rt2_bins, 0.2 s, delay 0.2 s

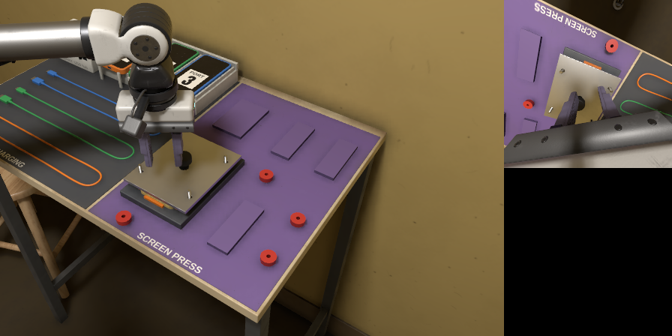R 661 35 934, 1 1 -100, -52 85 0, 37. Base. Camera 217 -361 1471, 64 33 -69, 48 -88 3

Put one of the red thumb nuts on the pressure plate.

0 113 131 128 128 129 205 169 128 128 128
